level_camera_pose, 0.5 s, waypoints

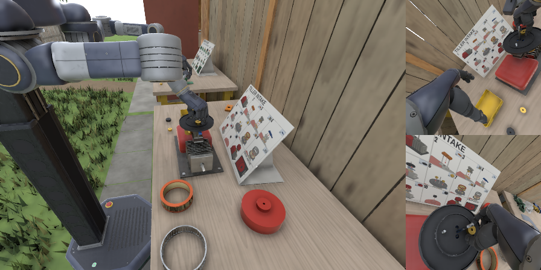R -16 385 676, 0 100 1, 95 0 -32, 14, tips 16 27 124, 16 68 125, 7 44 70, -9 40 63, -22 40 56. L -125 284 995, 0 100 0, -98 0 22, 94, tips 15 7 124, 24 -102 125, 6 -101 125, -10 -40 66, -21 -39 59. Base. Camera 606, 1 56 83, 100 -1 0
R496596419500600501595500468014t500500500i500500500m500500500r500500500l500500500 L469571499500600500402500522094t500500500i500500500m500500500r500500500l500500500 B500500500

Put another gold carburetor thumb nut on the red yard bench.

R496596419500600500593500463000t500513498i500487498m499500501r499500501l501500501
